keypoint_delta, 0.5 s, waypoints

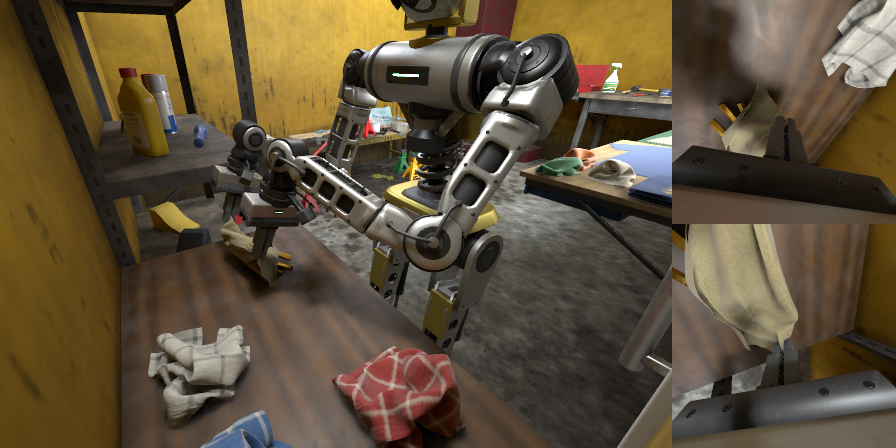R -275 347 711, -35 92 -14, -75 -37 -55, 3. L -163 348 551, -36 93 -5, -75 -32 -58, 3. Base. Camera 1269, -1 46 89, 100 2 0

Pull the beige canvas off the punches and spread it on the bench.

R494486495488495489495496495 L494486495493495495485494490 B500500500
